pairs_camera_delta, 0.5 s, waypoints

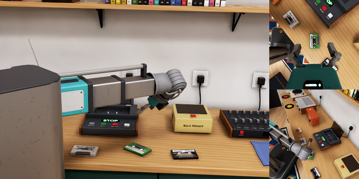R 38 84 1338, -53 58 62, 63 -22 75, 70. Camera 663, 2 -95 -30

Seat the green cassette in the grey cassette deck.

position x=-3 y=+119 z=+38 rotation rx=+0.7 ry=-0.2 rz=+0.8
